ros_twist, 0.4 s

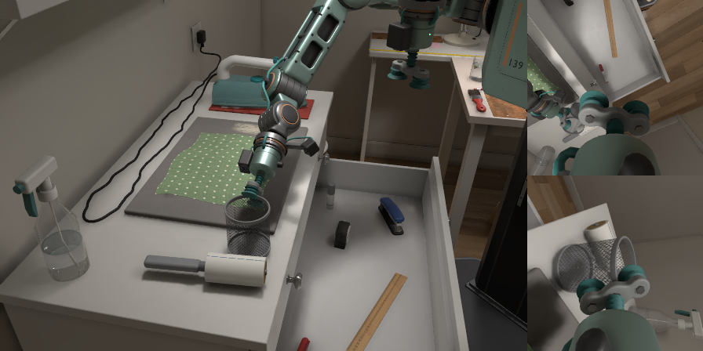R 776 -117 432, 70 59 -40, 30 26 92, 40. L 544 -1 649, 0 0 -100, 0 100 0, 40. Camera 1141 505 943, -45 -71 -54, -85 53 0

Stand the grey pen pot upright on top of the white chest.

right_twist: {linear: {x: 0.001, y: 0.001, z: -0.014}, angular: {x: 0.00, y: 0.00, z: 0.00}}
right_gripper: {position: 0.040}
left_twist: {linear: {x: 0.000, y: 0.000, z: 0.000}, angular: {x: 0.00, y: 0.00, z: 0.00}}
left_gripper: {position: 0.040}
